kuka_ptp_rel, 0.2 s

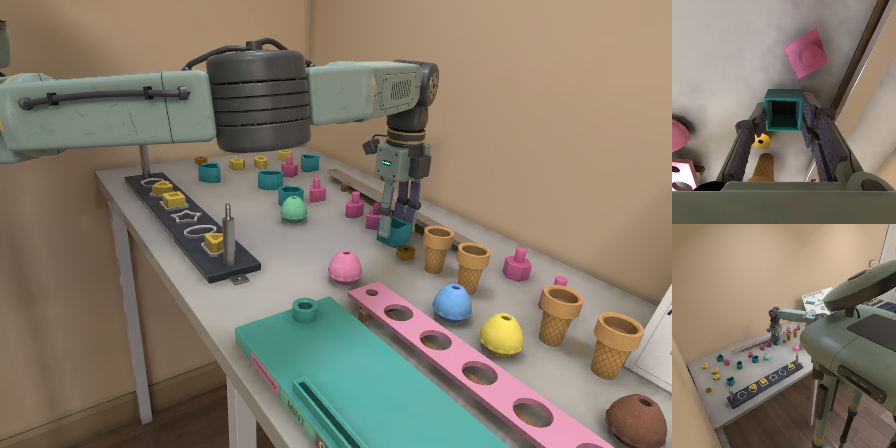R joints 51 99 -94 79 -80 88 -72, 813 -121 34, 0 0 -100, 99 16 0, 42. Torso joints 618. Base. Camera 264 -677 370, 55 73 -41, 82 -58 6

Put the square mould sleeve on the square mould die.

PTP_REL {A1 0.11, A2 0.86, A3 0.70, A4 0.01, A5 0.69, A6 0.82, A7 -0.01}
GRIP(32.6)
